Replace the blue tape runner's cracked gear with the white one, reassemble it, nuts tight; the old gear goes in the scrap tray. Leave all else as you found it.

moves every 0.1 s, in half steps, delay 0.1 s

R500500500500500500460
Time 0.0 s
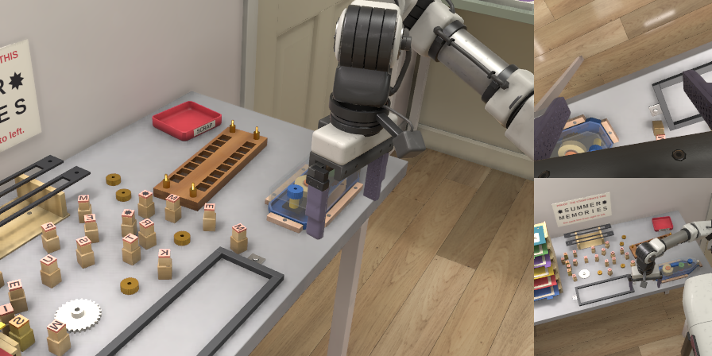C532 R530622421500600500434500425110e556579506

R500500511500518500460
R503500527500546500460
R506500545500576500500
R508500561500600500460
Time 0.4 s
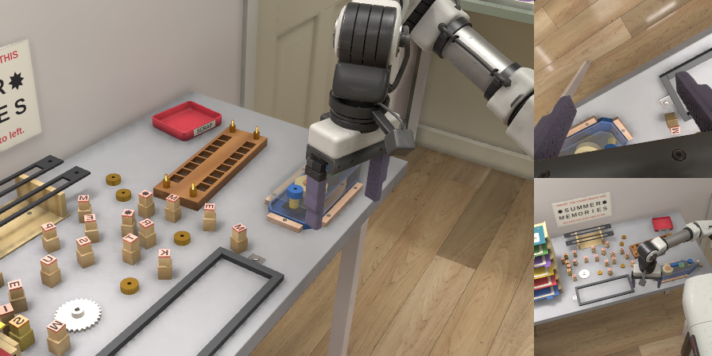C532 R530622426500600500415500447083e561576510

R508500568498612499460e568494546
R509500570500616500465e569498544
R507500569500618500500e561510541
R507500569500618500500e569498533
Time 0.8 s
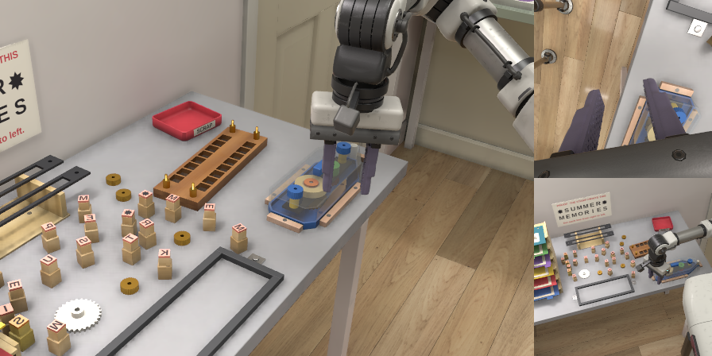C532 R532622440500600500403500525033e576575519

R508500568500618500500e575490529
R509502570501618498500e571496528
R509500570500618500500e571494521
R509502570500618500500e565506521
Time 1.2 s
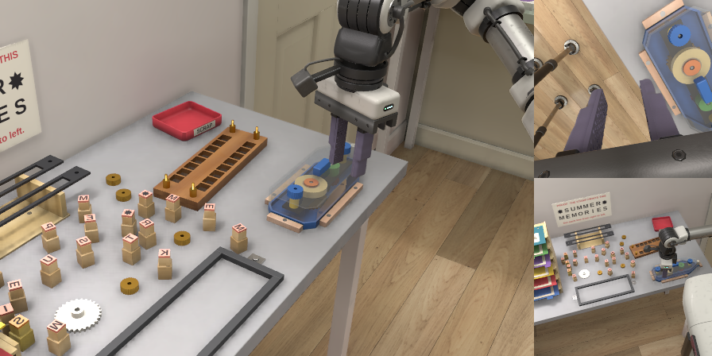C532 R534623454500600499453501588033e590575524

R509502570500618500500e567500515
R507504569501618498500e561502513
R507504569501618498500e560500511
R507504569500618500500e556510511
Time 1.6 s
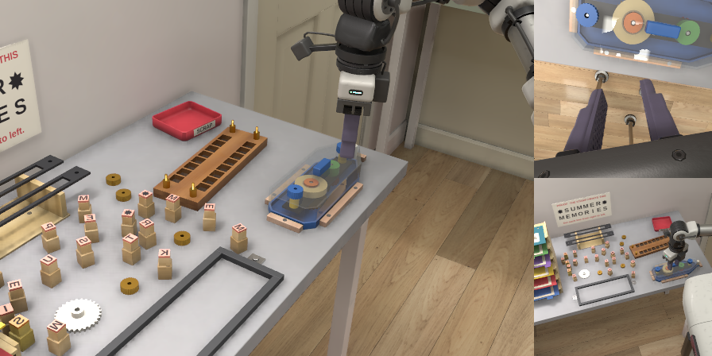C532 R536623468500600500534500594033e603575527

R509506570500618500500e557508509
R509508570500618500500e556496500
R508510568501618498500e549502502
R508510568501618498500e548498499
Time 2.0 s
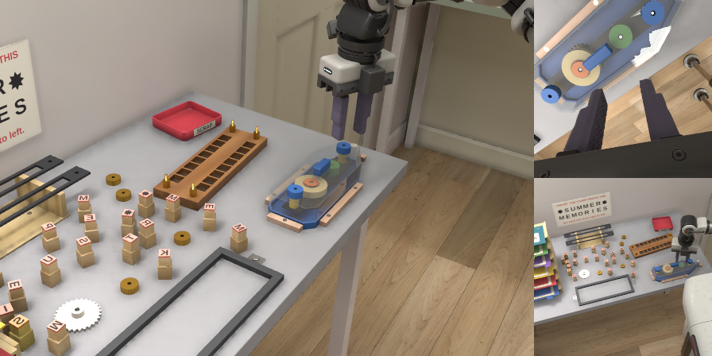C532 R537625482500600500593500538033e615576528

R508514568500616500500e542512503
R508518568502616501500e540506501
R508526557500606500500e534500496
R506530539501590498500
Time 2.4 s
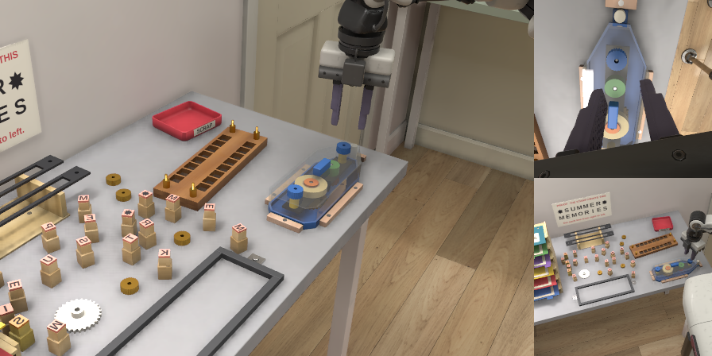C532 R539629496500600499588500453033e623577528

R503524520500560500500
hold
R499502502500506500500
hold
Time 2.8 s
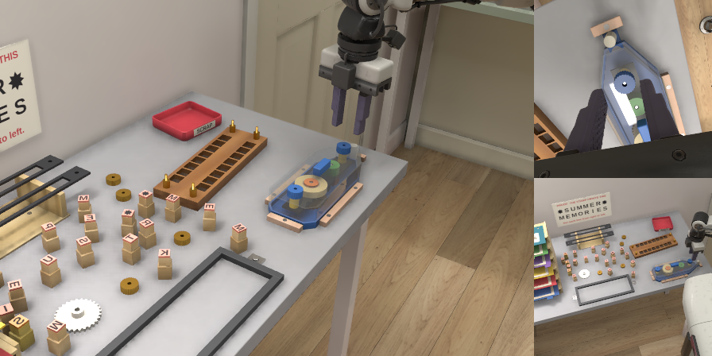C532 R539632498500600500577500437033e625575527

hold
R499510497500506500500
R496526494500520500500
R496538494500528500500
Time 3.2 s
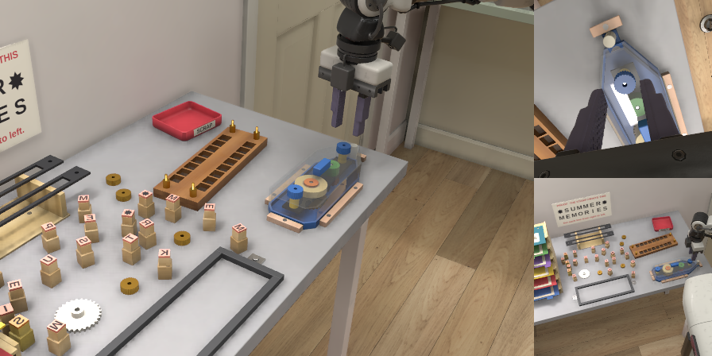C532 R539634498500600500574500432033e625575527

R498538495500532500500
R499530497500524500500
R498522499502512501500
R500514500
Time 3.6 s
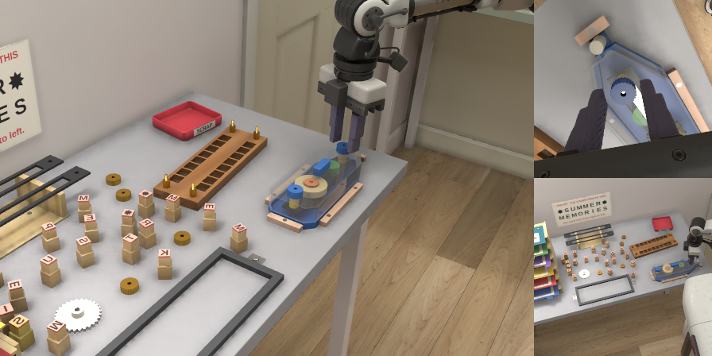C532 R538641497500600500561500421033e623574527

hold
hold
R500500500500500500484
hold
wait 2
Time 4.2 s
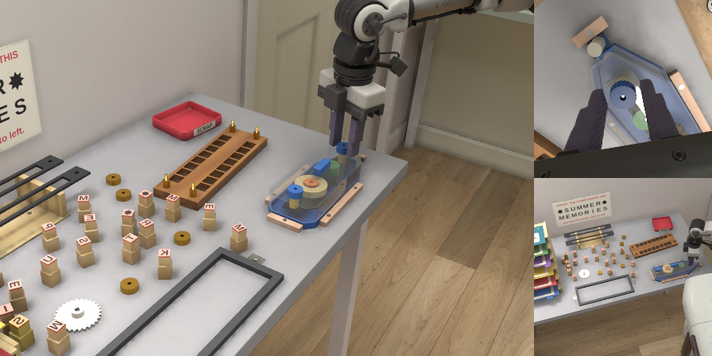C532 R539641497500600500561500421033e623574527

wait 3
R500500500500500500492
hold
hold
R500500500500456500500
R500500500500412500500e498542516
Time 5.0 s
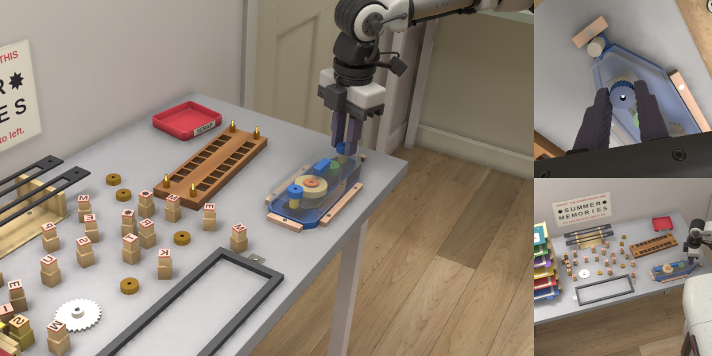C532 R539641497500600500569500427023e623575527

R500500500500390500500
R500500500500388500500
R500500500500388500500
R500500500500388500500
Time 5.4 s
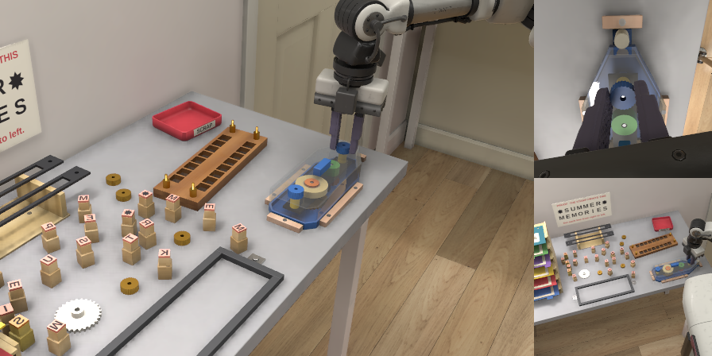C532 R539641497500600500600500497023e623585531

R500500500500388500500e491542512
R500500500500388500500
R500500500500390500500
R500500500500390500500
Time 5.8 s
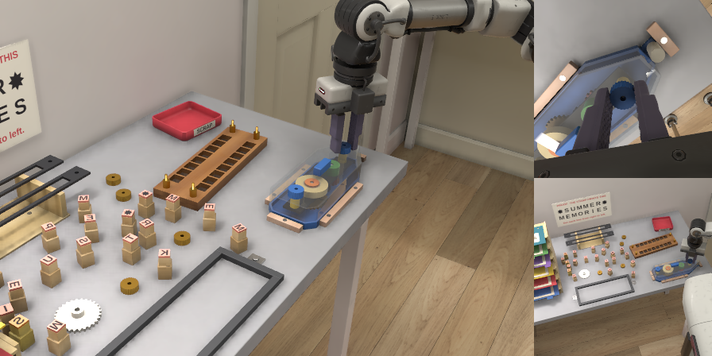C532 R539641497500600500573500568023e621593533

R501500498500388500500
R501500498500388500500e496506500
R500500500500388500500
R500500500500388500500e496506500
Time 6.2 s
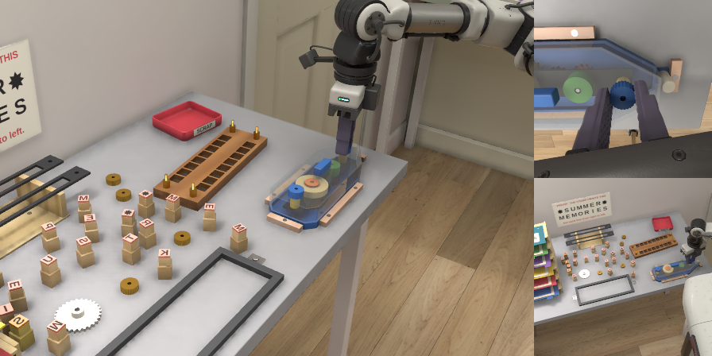C532 R539641497500600500513500599023e620596534

R500500500502388501500e501492498
R500500500502388501500
R500500500502388501500e496506500
R499500502500388500500e501492498
